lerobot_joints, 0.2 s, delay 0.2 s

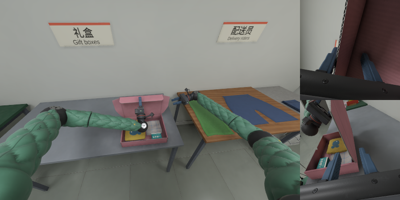R joints 43 46 -47 76 134 -73 -88, 843 -283 226, -4 97 -26, 100 4 0, 41. L joints 71 28 -111 106 -57 -101 20, 782 19 320, 85 3 53, 53 2 -85, 50. Torso joints 847. Base. Camera 152 -10 818, 78 -6 -63, -8 -100 0
{"right_j1.pos": 43.3, "right_j2.pos": 46.1, "right_j3.pos": -47.2, "right_j4.pos": 76.4, "right_j5.pos": 134.3, "right_j6.pos": -73.3, "right_j7.pos": -88.3, "right_grip.pos": 37, "left_j1.pos": 70.9, "left_j2.pos": 28.0, "left_j3.pos": -110.9, "left_j4.pos": 105.6, "left_j5.pos": -57.4, "left_j6.pos": -100.7, "left_j7.pos": 20.5, "left_grip.pos": 46, "t1.pos": 847.4, "forward.pos": 0.0, "left.pos": 0.0, "turn_left.pos": 0.0}

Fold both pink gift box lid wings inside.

{"right_j1.pos": 43.3, "right_j2.pos": 46.1, "right_j3.pos": -47.2, "right_j4.pos": 76.4, "right_j5.pos": 134.3, "right_j6.pos": -73.3, "right_j7.pos": -88.3, "right_grip.pos": 37, "left_j1.pos": 71.2, "left_j2.pos": 28.4, "left_j3.pos": -110.6, "left_j4.pos": 106.9, "left_j5.pos": -57.3, "left_j6.pos": -100.8, "left_j7.pos": 19.4, "left_grip.pos": 58, "t1.pos": 847.4, "forward.pos": 0.0, "left.pos": -0.1, "turn_left.pos": 0.0}
